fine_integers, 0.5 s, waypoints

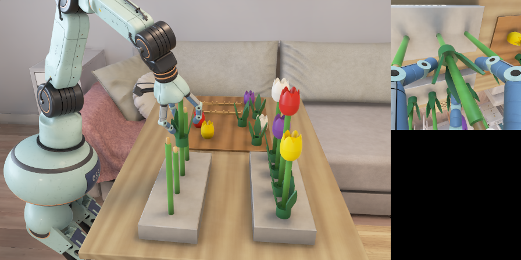R 410 -217 229, 18 28 -94, 52 79 33, 64, tips 0 -39 146, 35 20 147, -35 20 146. Base. Camera 533 -1145 665, -8 89 -45, 100 8 -1
40976,-21711,22926,8570,28851,4876,6373,0,-3914,14642,3501,1969,14654,-3495,2005,14642,0,0,0

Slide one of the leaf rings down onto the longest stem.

41016,-21867,18521,8220,27730,7637,6415,0,-3914,14693,3562,2050,14708,-3542,2041,14600,-11,5,0
